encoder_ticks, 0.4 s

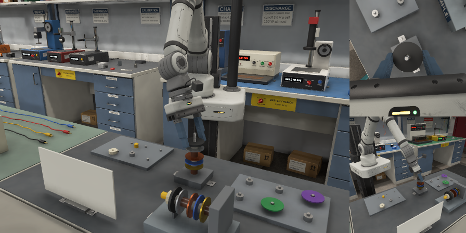R joints -1 33 106 40 31 95, 636 88 127, 24 34 -91, 81 -59 0, 56. Torso joints 504. Base. Camera 1400 225 466, -92 -23 -32, -25 97 0
2032,2428,3254,2500,2404,3130,56,504,0,0,2048

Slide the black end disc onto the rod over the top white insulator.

2033,2431,3254,2502,2402,3127,71,504,0,0,2048
